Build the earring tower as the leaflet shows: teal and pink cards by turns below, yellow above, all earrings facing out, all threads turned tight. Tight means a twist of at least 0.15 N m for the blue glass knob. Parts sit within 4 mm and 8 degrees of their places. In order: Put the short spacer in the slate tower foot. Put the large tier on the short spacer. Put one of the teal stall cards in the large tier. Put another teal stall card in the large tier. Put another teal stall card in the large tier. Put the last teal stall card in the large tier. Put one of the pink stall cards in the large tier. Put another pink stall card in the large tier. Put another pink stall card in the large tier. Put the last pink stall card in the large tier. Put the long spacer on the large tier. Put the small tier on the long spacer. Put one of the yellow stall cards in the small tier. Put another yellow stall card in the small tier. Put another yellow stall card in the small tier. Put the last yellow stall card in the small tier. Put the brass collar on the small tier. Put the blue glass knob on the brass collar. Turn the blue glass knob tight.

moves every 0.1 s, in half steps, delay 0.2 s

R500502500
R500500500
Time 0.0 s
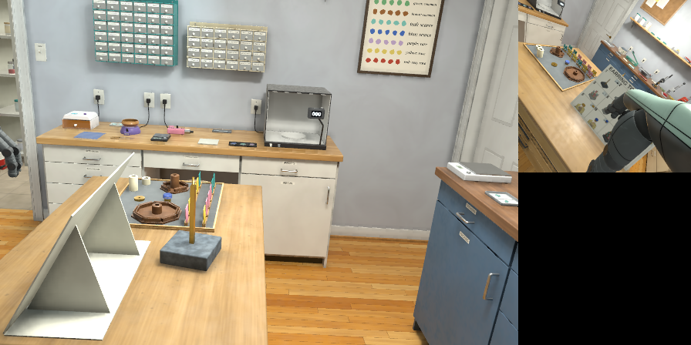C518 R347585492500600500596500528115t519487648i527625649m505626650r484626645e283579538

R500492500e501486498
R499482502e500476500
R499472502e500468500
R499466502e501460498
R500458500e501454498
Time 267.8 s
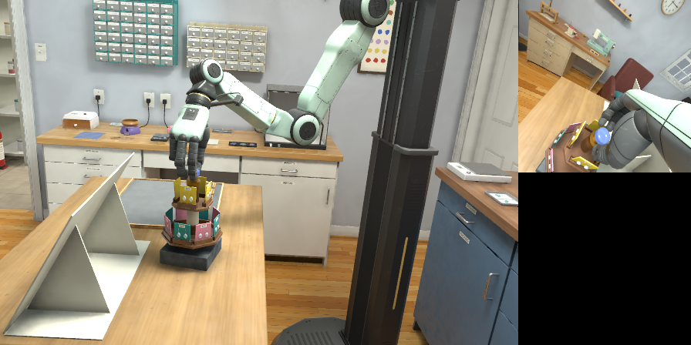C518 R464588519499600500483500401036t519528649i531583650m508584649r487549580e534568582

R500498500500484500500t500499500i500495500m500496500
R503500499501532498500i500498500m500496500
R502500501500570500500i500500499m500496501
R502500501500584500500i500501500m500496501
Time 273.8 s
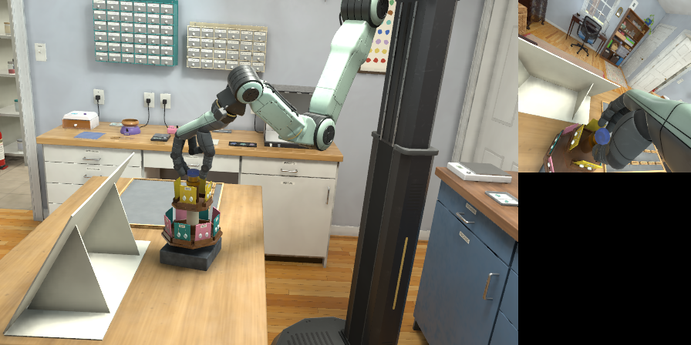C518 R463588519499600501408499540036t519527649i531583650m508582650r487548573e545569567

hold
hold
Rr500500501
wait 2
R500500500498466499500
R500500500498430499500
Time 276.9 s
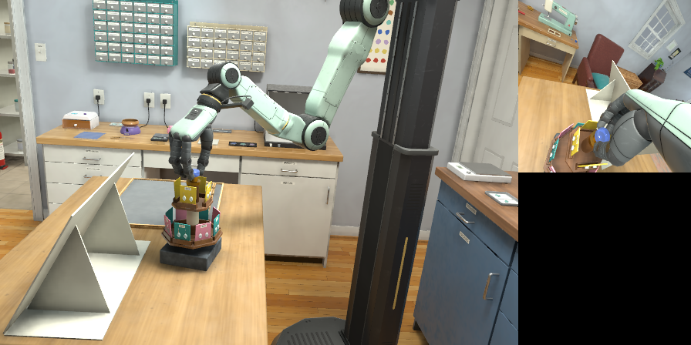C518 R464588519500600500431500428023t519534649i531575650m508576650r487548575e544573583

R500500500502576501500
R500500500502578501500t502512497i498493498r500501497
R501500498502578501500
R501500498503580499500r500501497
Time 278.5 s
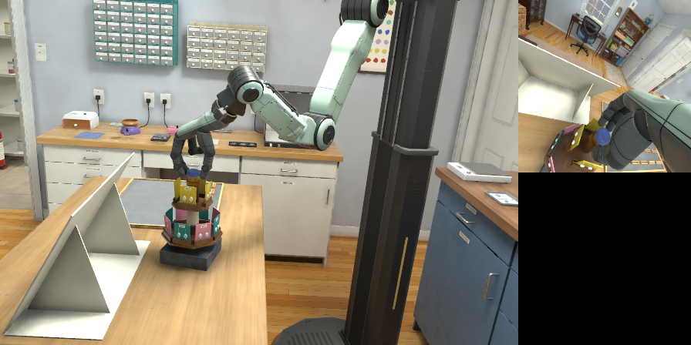C518 R463588519499600500409499541039t519526649i531584650m508584649r487549575e545569567

Rm500499500
hold
hold
R500500500498464499500
R500500500499428497500
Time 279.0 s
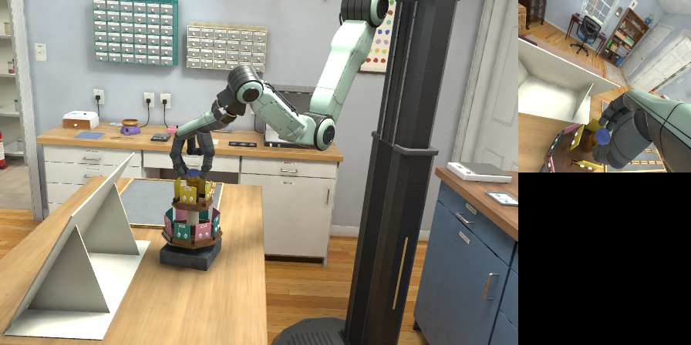C518 R463588519499600500409499541037t519528649i531585650m508584650r487549579e545568567

R501500503500420500500
R501500503499422502500
R501500503497422501500
R500500500498422499500
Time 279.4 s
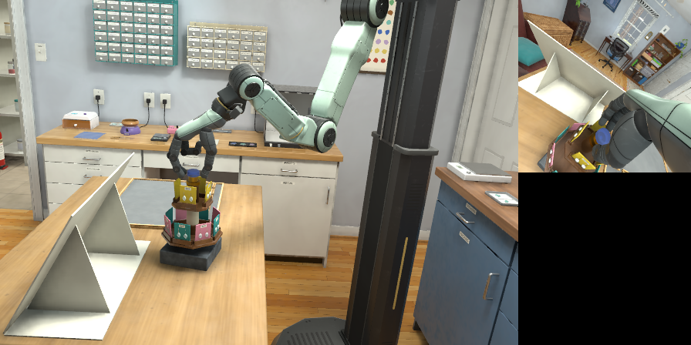C518 R464588519500600501400500499037t519528649i531585650m508584650r487549579e548572575

R498500499498422499500
R499500502497424501500
R499498502497424501500
R500498500498422499500
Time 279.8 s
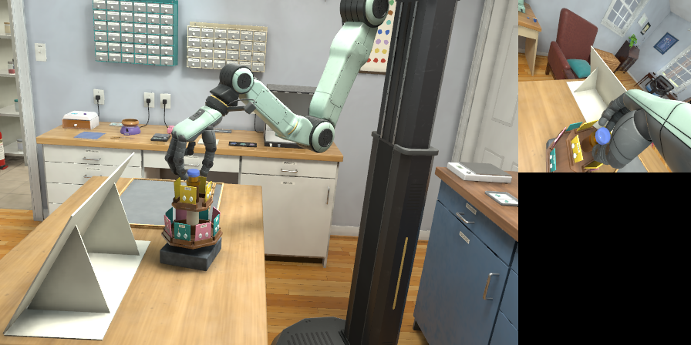C518 R464588519500600501418501443037t519528649i531585650m508584650r487549579e547574582

R498498499498420499500
R497500501498420499500
R499500502498418499500
R500498500499414497500
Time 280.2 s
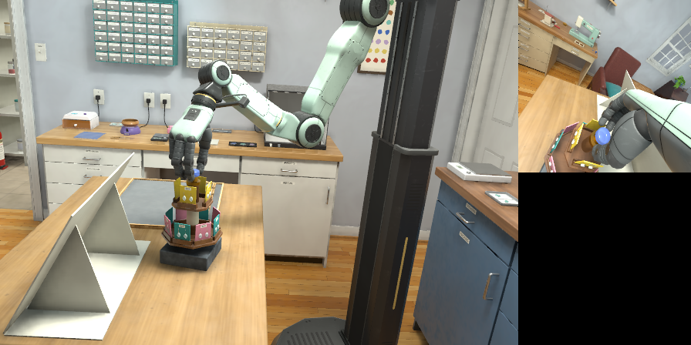C518 R464588519499600501457500410037t519528649i531585650m508584650r487549579e538570583

R500496500499436497500t500504500i500497500m500497500
R498496499498472499500t500505500i500496500m500495500
R500500500t500505500i500496500
R502498501t500505500i500496500m500495500
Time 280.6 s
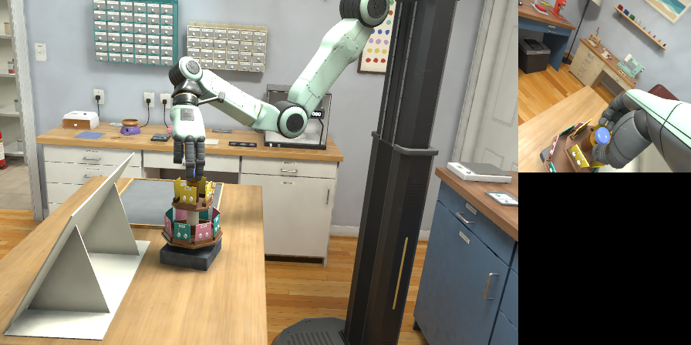C518 R464588519500600500518500402037t519528649i531584650m508584650r487549579e525563580

Rt500499500i500496500m500495500
Ri500496500m500495500
Ri500496500m500501500
Ri500496500m500501500
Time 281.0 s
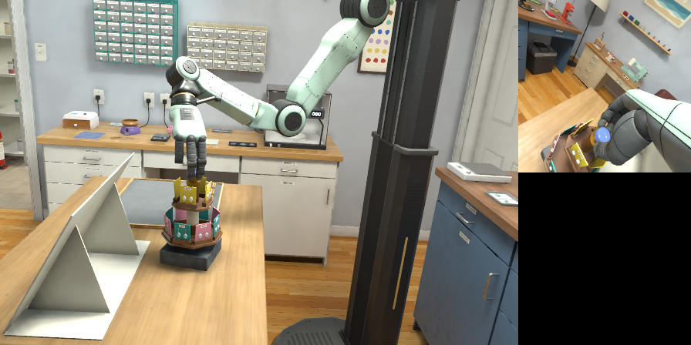C518 R464588519500600500524500403026t519533649i531578650m508578650r487549579e524562580

Rt501506499i500499500m500497499
Rt501512498i499497499m500493498r500500497
Rt501511498r500500496
Rt501511497i499495498
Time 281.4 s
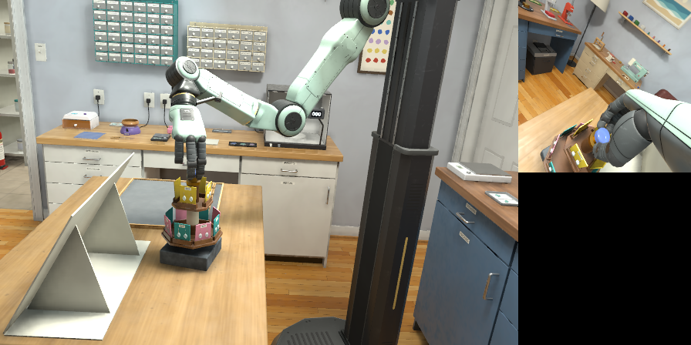C518 R464588519500600500524500403026t519531649i531576650m508577650r487549579e524562580

R500500500500522500500t501512497i499494498m499493498r500500497
R500500500502558501500t501513496m499492497r500500497
R500500500502580501500t501514496i499493498r500500497
R500500500500584500500t501516496i499492498m500492497r500501497
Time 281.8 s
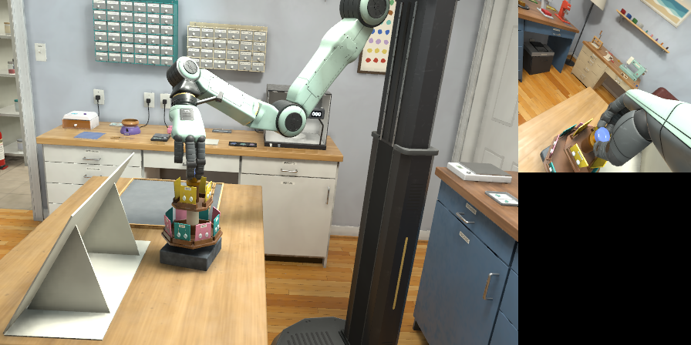C518 R463588519500600500517500402023t520534649i531576650m508576650r487549575e526563580

R500500500499582502500t501519494i499491497m500491496r500501497
R500500500499578502500r500501497
R500500500500572500500r500501497
R500500500502544501500t501519495
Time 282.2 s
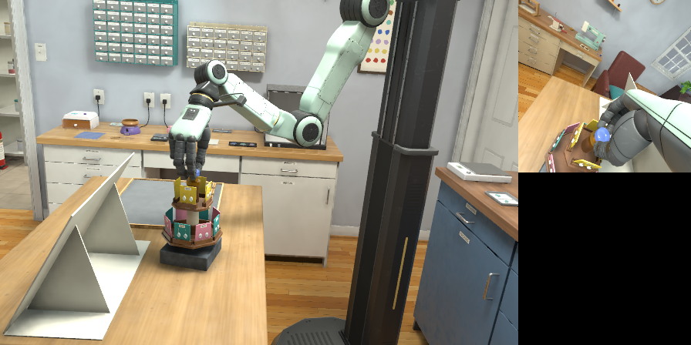C518 R464588519500600500456500410022t519534648i531575650m508575650r487550571e539571583

hold
Rt501516496i499493498m499492497r499501499
R500500500500500500500t501513497i499495499m499493498
hold
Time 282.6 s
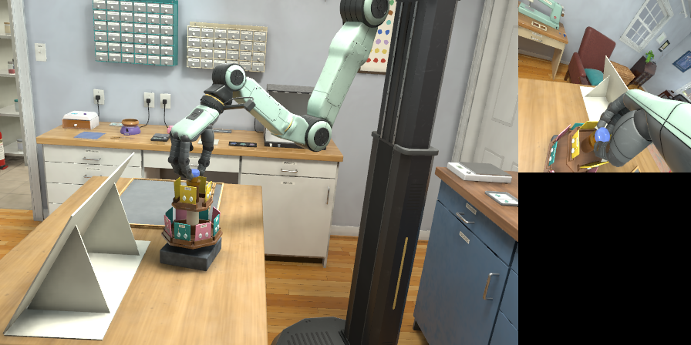C518 R464588519500600500428500431022t519534648i531575649m508575649r487551568e545573583

hold
R500500500500532500500
R500500500500566500500
R500500500500560500500t501514496i499494498m500493497
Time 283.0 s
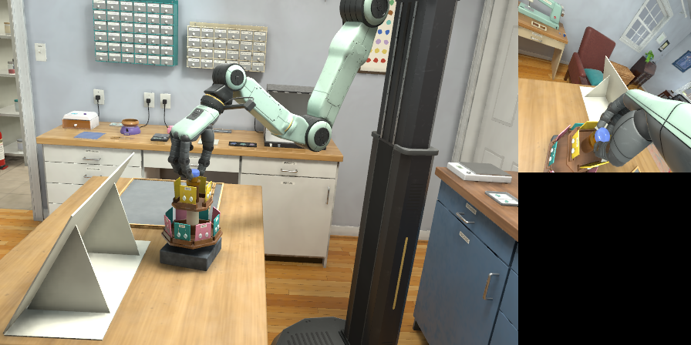C518 R464588519500600500428500431023t519534648i531576650m508575650r486551568e545573583

R500500500502530501500t501516496i499493498m500492497
Rt502518495i499492497m500491496
R500500500500500500500t502517496i499493498
Rt501513497i499495499m500493498
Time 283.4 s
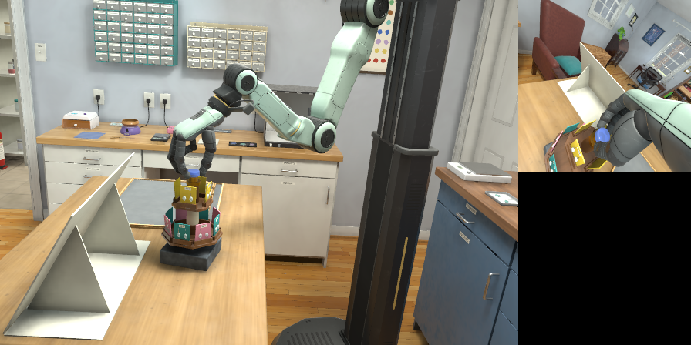C518 R464588519500600500407499462022t519534648i531575650m508575650r486551568e548574580

R500500500500514500500
R500500500500546500500
R500500500501566498500t501515496i499494498m500493497
R500500500500548500500t502516495i498493497m500492496
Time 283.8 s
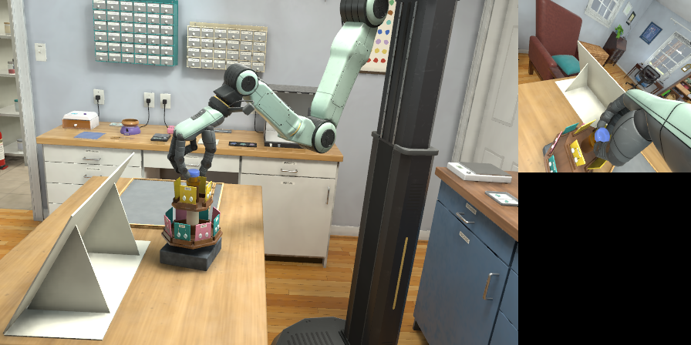C518 R464588519500600500406499467023t519534648i531575650m508575650r486551568e549574580

R500500500502520501500t502518495i498492497m500491496
Rt503520495m499490496
Rt502515496i499494498m499493497
Rt501511498i499496499m500494498
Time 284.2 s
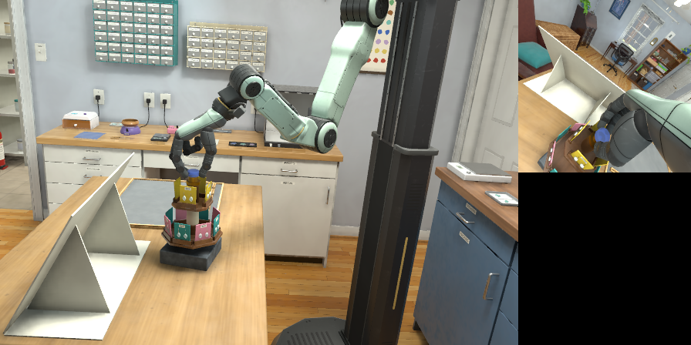C518 R463588519499600500400499500022t519534648i530575649m508575650r486551568e548572575

Rt500504499i500498499m501498499
Rt499500500i500499500m501500500
Rt500500499i500501500m500501500
Rt500499500
Ri500501500m500501500
Rt500498500i500502500m500502500
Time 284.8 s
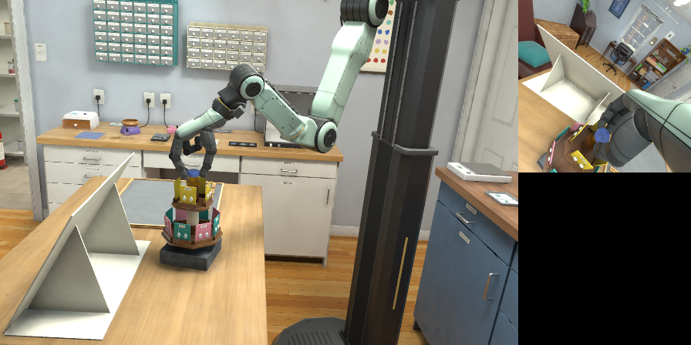C518 R463588519500600500400500500026t519532648i531577650m508577650r486551568e548572575

Rt500495500i500506500m500507500r500499502
Rt500496500m500507500r500499506
Rt500498500r501499506
Ri500502500r501499507
Rr500499506
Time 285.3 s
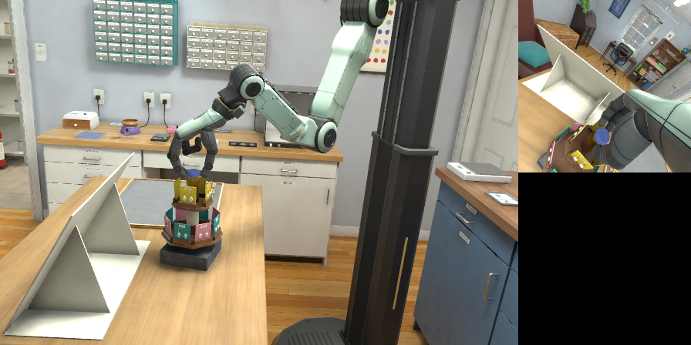C518 R463588519500600500400500500036t519527648i531583650m508584650r486550572e548572575

Rr500499505
Rr500499503
hold
R500500500500498500500
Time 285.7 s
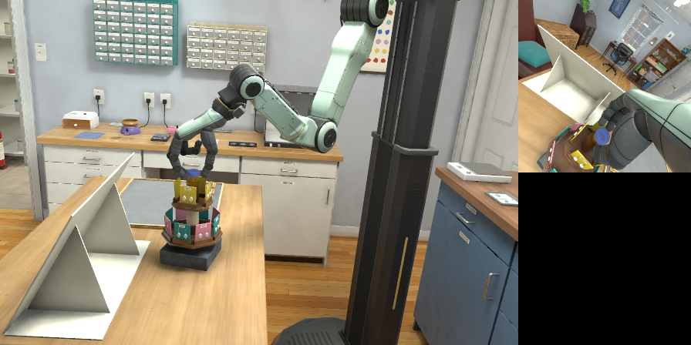C518 R463588519500600500400500500038t519527648i531584650m508585650r487549579e548572575

R500500500500472500500
R500500500500440500500
R501500503498426499500
R501500503498424499500
R499500502498424499500
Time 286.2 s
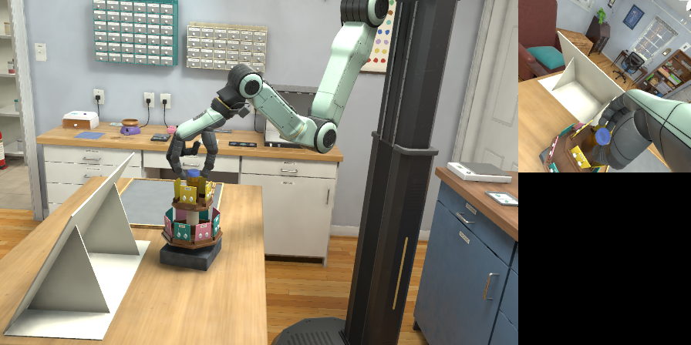C518 R464588518500600501403500477038t519527648i531584650m508585650r487548580e549573578

R498500499498424499500
R498498499497424501500
R499498502497422501500
R498498503498420499500
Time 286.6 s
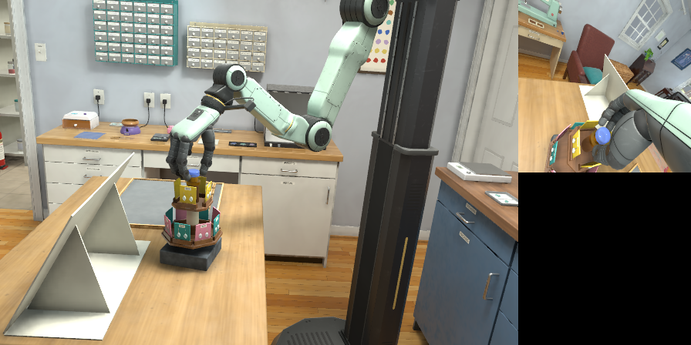C518 R464588519500600501432501427038t519527648i531584650m508585650r487548580e544573583

R497498501498428499500t501502500i500499500m500497500
R497498501498456499500t501505500i500496500m500495500
Rm500495500
Rt500504500i500496500m500495499
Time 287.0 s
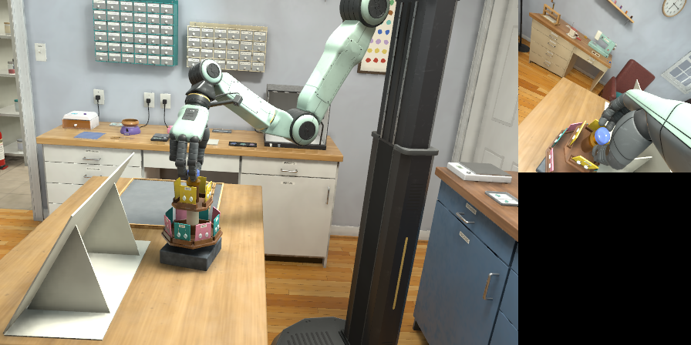C518 R464588519499600500477500403038t519527648i531584650m508584650r487548580e534568583

Rt500499500i500496500m500495500
R500498500500500500500m500495500
R500500500i500496500m500501500
Ri500496500
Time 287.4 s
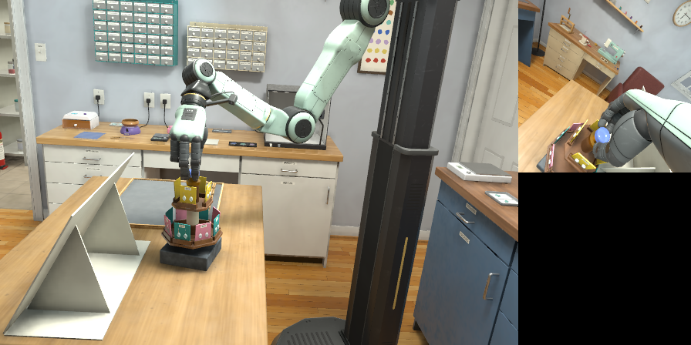C518 R464588519500600499490499401027t519532649i531579650m508578650r487548580e532568582

Ri500499500
Rt500507499i499498499m500495499r500500499
Rt501512498i499496499m500492498r500500496
Rt501509498i499497499m500494498
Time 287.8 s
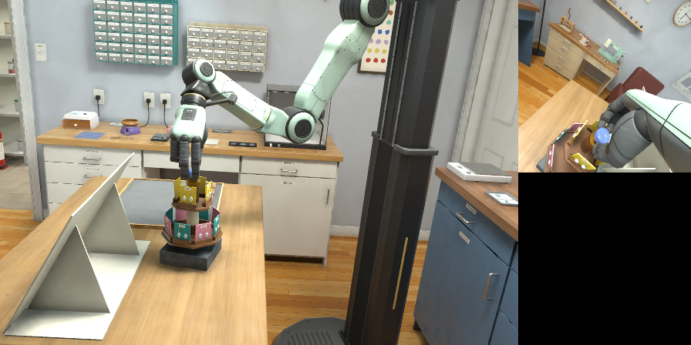C518 R464588519500600499490499401028t520530648i531576650m508578650r487548580e532568582

R500500500500508500500t501509498i500496499m499494498r500500496
R500500500500538500500t501511497i499495498r500500497
R500500500500564500500t501512497i499494498m499493498r500500497
R500500500500548500500t500514496i499493498m500492497r500501497
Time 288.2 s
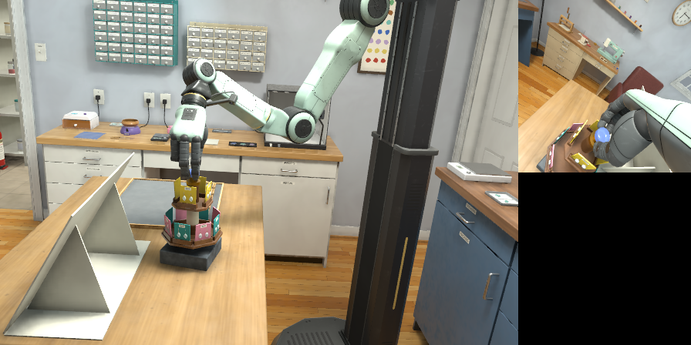C518 R464588519500600499487499401024t520533648i530576650m508576650r487548575e533568582

R500500500502518501500t501516496i499492498m500491497r500501497
Rt502517496i499491498m500490497r500501497
Rr500501497
R500500500500502500500t501518495
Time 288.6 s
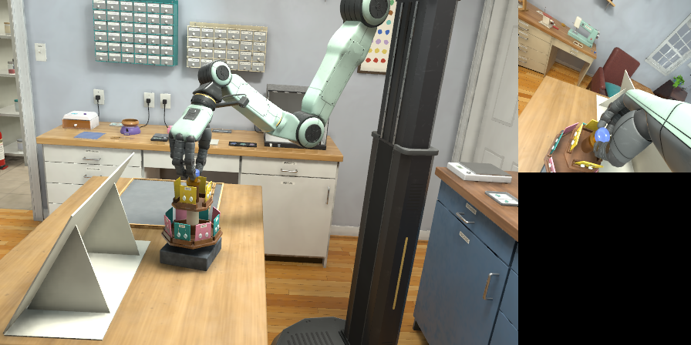C518 R464588519500600500456500410023t519534648i531575649m508575650r487549571e539571583

R500500500500528500500t501519495m500490496r500501498
R500502500500560500500
R500500500500562500500
R502500501500534500500
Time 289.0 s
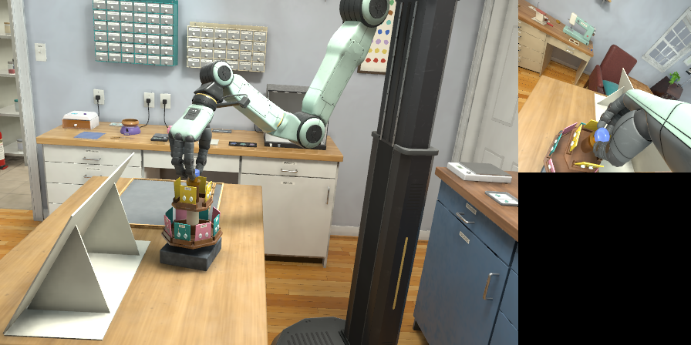C518 R463588519500600500452500412022t520533648i531575650m508575650r487550569e541572583

hold
hold
R500502500500532500500
R500502500500564500500
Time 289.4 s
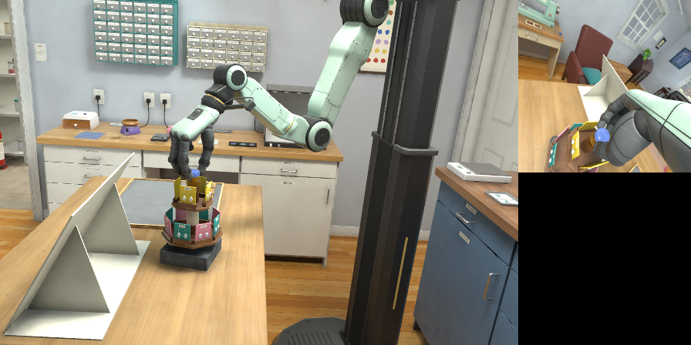C518 R464588519500600499425500433022t519534648i531575650m509575650r487551568e545573583

R501500498502560501500
R501500498502532501500
hold
hold
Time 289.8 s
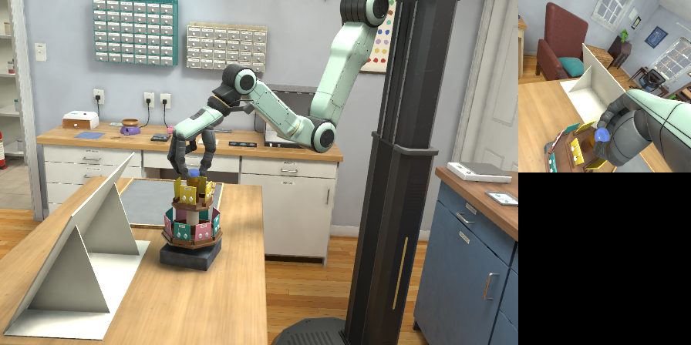C518 R464588519500600499407500462022t519534648i531575650m509575650r487551568e548574580

R500502500501532498500
R500502500501564498500
R500500500500560500500
R500500500500532500500
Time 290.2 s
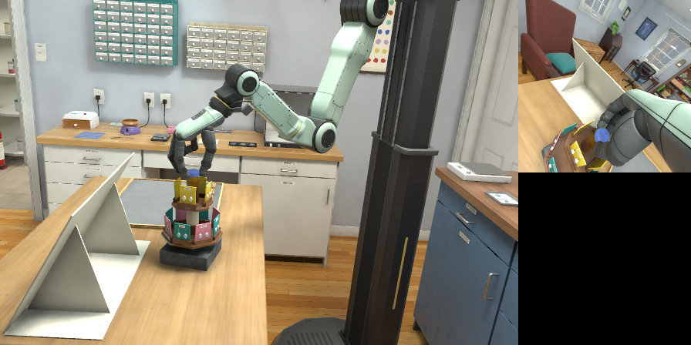C518 R463588519500600500405500469022t519534648i531575650m509575650r487551568e548573579

hold
R502500501t504519494r500501500
hold
Rt502511498i499496499m499494498
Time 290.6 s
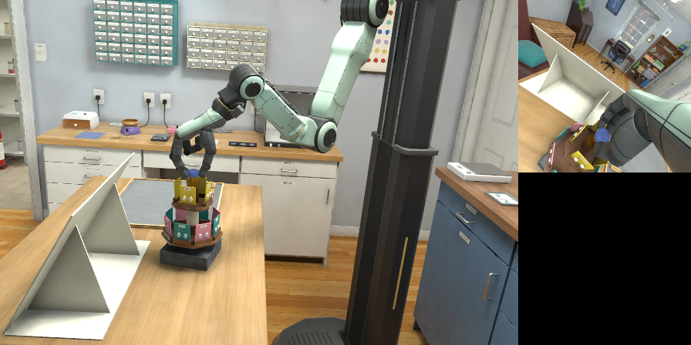C518 R463588519500600499400500504022t519534648i531574650m509575650r487551568e548572575

Rt499501500i500499500m500499500r500499500
Rt499499500i500501500m500501500
hold
Rt500499500i500501500m500501500
hold
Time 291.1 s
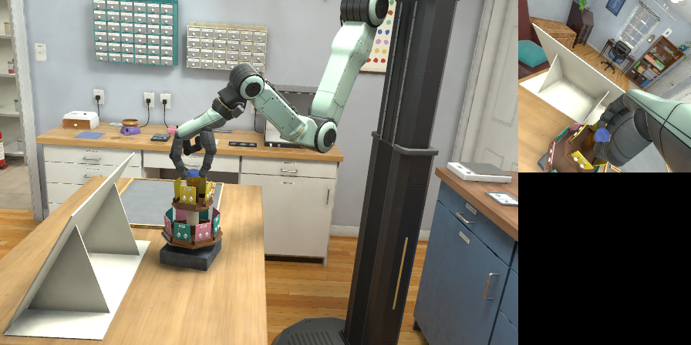C518 R464588519500600500400500503025t519532649i531576650m509577650r487551568e548572575

Rt500495500i500504500m500504500
Rt500494500i499508499m500509499r500499505
Rt500496500r500497507
Rt501500500i500504500m500503500r500498509
Rr500499507
hold
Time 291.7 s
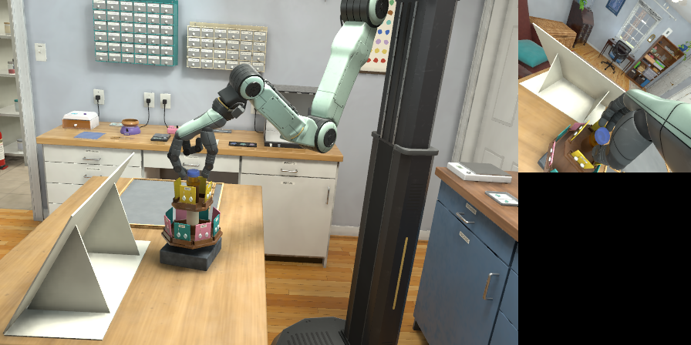C518 R464588519500600500400500503039t519527649i530584649m509585650r487549572e548572575

Ri500499500
Rr500500501
hold
R500500500500484500500
R500500500500454500500
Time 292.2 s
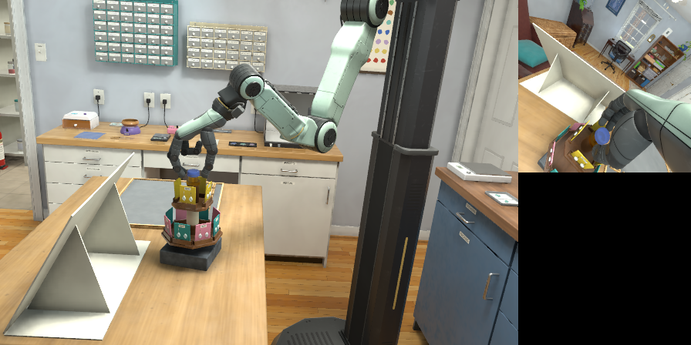C518 R464588519500600500400500503037t520528649i531584650m509585650r487548579e548572575

R499502502500432500500
R499500502499424502500
R499498502499424502500
R500500500498424499500
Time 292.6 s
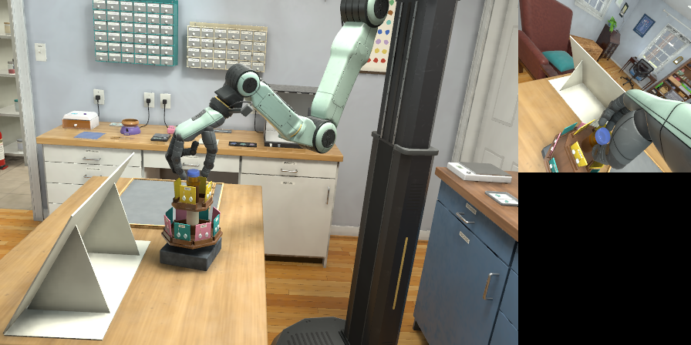C518 R464588519500600500406500466037t520528649i531584650m509585650r487548579e548573579

R500500500498424499500
R499500502498424499500
R499500502498422499500
R499500502498420499500
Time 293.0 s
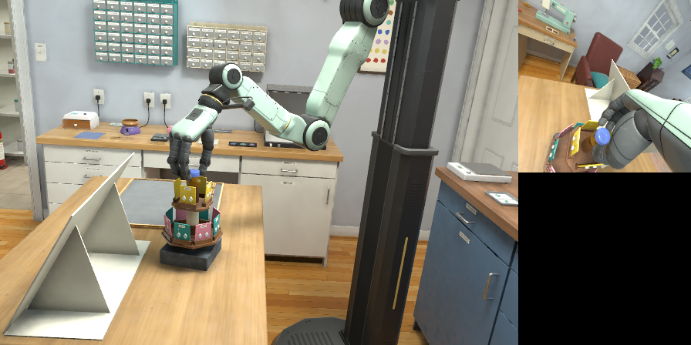C518 R464588519499600500441500419037t520528649i531584650m509585650r487548579e544573583

R500498500498434499500t500503500i500498500m500496500
R500498500498468499500t500505500i500496500m500495500
R500500500501492498500i500496500m500494500
Rt500504500i500496500m500494500
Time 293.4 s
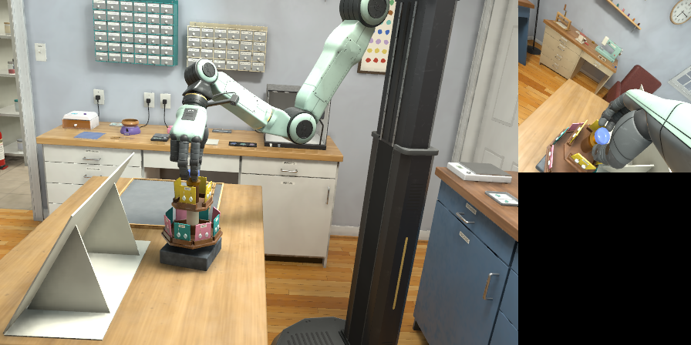C518 R463588519499600499489499401034t520529649i531583650m509582650r487548579e533568582

Rt500499500i500496500m500494500
Ri500496500m500498500
Ri500496500m500500499
Ri500496500
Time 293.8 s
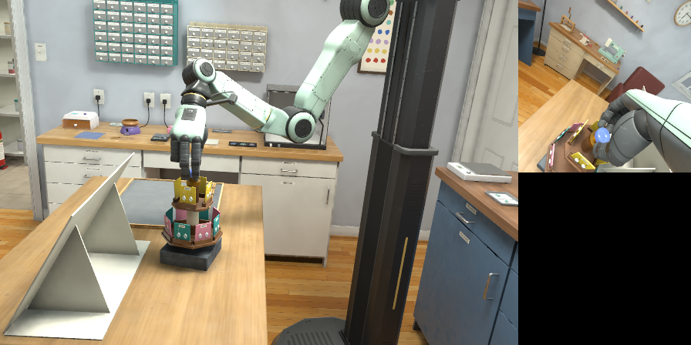C518 R464588519500600500490500401027t519531649i531577650m509577651r487548579e532567582

Rt500505499i500499500m499496499
Rt501511498i499497499m499493498r500501497
Rt501513497i499495498m499492498r500500496
Rt501514497i499494498m500492497
R499500502500516500500t501513497r500500497
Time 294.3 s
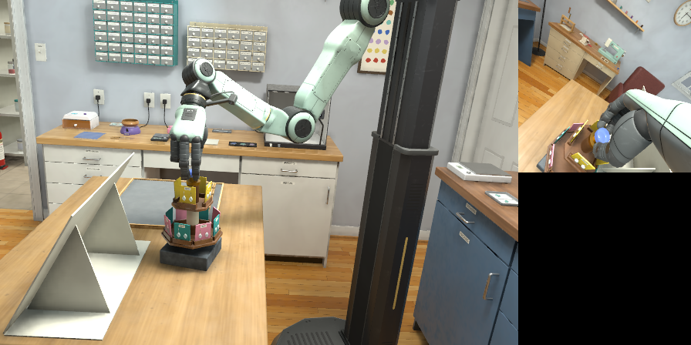C518 R464588519500600500490500401024t520532648i531576650m508576650r487548579e532567582

R500500500500550500500i499494498m500492497r500500497
R502500501500564500500t501514497i499493498r500500497
R502498501499538502500t501516496i499493498m499491497r500501497
Rt502518495i499492497m499489496r500501497
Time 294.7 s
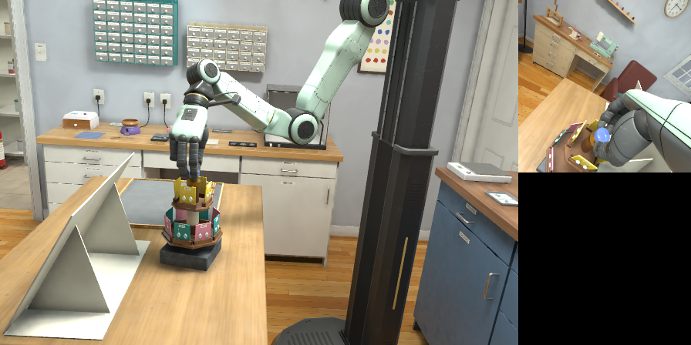C518 R463588519500600500472500404023t520533648i531575650m508575650r487548574e536569583

Rt503519494i498491497m499488495r500501497
R499500502500500500500r500501497
R500500500500510500500t503519495
R500500500500540500500r500502498
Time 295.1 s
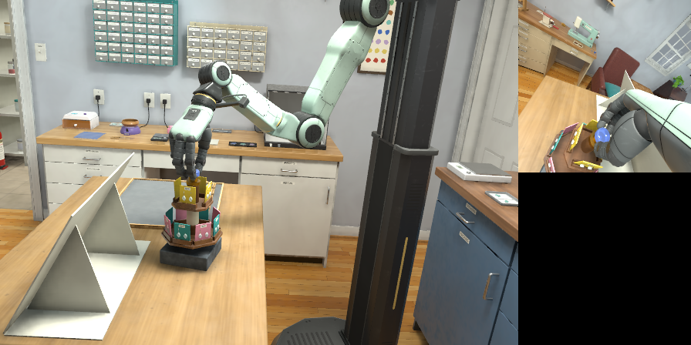C518 R464588519499600500457499410022t518534648i531575649m508575650r487549571e540571583

R500500500500566500500t503518495m500489496
R500500500500554500500i499492498
R500500500500524500500t504519495
hold
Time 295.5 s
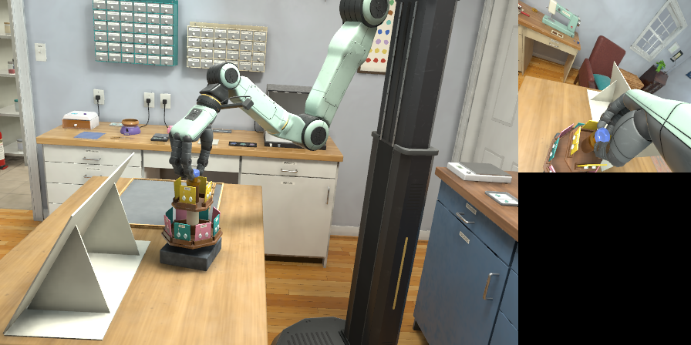C518 R464588519500600500433500426022t518534648i531575649m508575650r486551567e544573583

Ri498492497
hold
R500500500502520501500
R500500500500552500500
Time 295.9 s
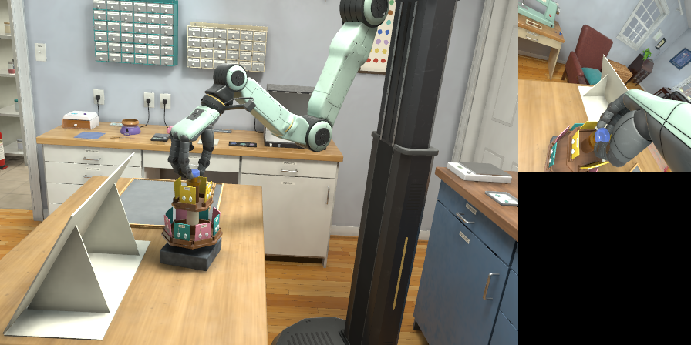C518 R464588519500600499426499433022t518534648i531574650m508575650r487552567e546573583

R500500500500566500500t504515496i499494498m499490496
R502500501500544500500
Rt505517496i499493498
Rt506519495i498492498m500488495
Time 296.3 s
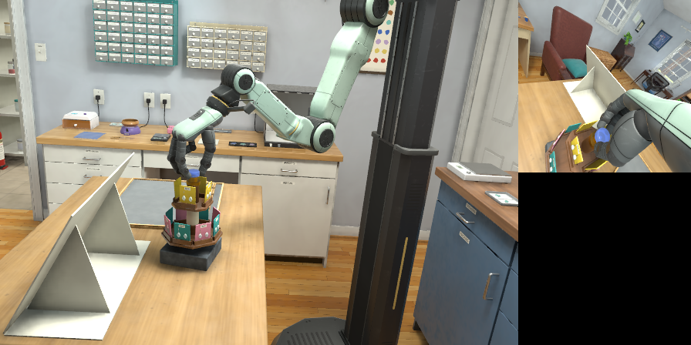C518 R464588519500600499409500460022t518534648i531574649m508575650r487552567e548574581

hold
R500500500500506500500
R500500500500534500500
R500500500501562498500
